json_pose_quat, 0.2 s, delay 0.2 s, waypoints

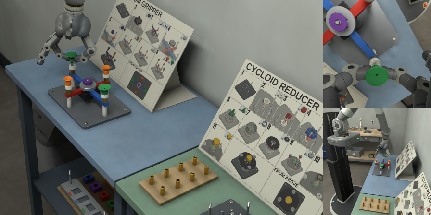R 394 251 113, -9 3 -100, -94 33 9, 12, tips 0 -20 157, 30 95 176, 0 15 160, -30 96 176. Camera 224 -1316 962, 25 80 -55, 96 -27 5
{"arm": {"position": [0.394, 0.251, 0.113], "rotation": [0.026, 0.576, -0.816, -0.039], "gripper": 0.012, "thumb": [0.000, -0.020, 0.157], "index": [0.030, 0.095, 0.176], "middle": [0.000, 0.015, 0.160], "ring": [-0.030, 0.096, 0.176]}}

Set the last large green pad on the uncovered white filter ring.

{"arm": {"position": [0.394, 0.251, 0.111], "gripper": 0.000, "thumb": [0.000, -0.014, 0.155], "middle": [0.000, 0.006, 0.156]}}
